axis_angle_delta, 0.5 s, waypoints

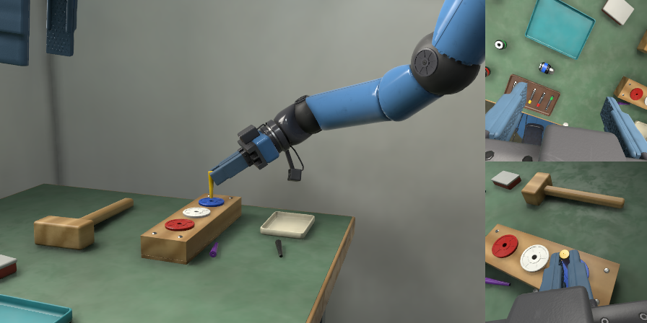R 587 -484 948, 79 33 -52, 38 -92 0, 10. L 662 -11 1196, 15 -6 -99, 9 -99 7, 94. Camera 360 482 1196, 17 -96 -22, -98 -18 0

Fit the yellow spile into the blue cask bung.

right position: 0.1 -0.1 -1.0; gripper: 0.0
left position: 0.0 0.0 0.0
